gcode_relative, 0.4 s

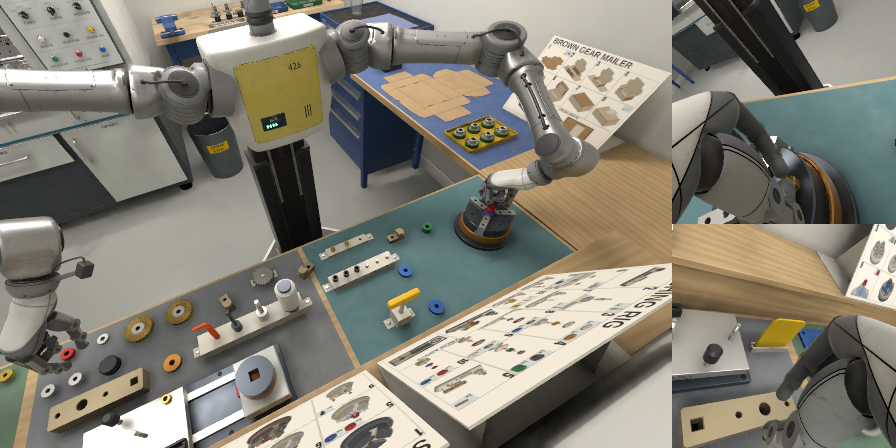R 472 -616 169, 1 1 -100, 71 -70 0, 10, tips 16 33 135, 17 71 136, 7 47 81, -11 43 71. L 544 427 78, 0 1 -100, 82 57 1, 0, tips 19 -42 118, 19 -62 121, 7 -47 69, -11 -46 61. Camera 897 -240 732, -60 27 -75, 47 88 -6

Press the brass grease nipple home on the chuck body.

T1 G91 G1 X1.0 Y0.6 Z-0.1 A0.0 B0.0 C0.0 S10.6
T2 G91 G1 X0.9 Y-0.1 Z16.6
T2 M100 (middle) 0.0 -1.0 -0.6
T2 M100 (ring) 0.0 -1.3 -1.3
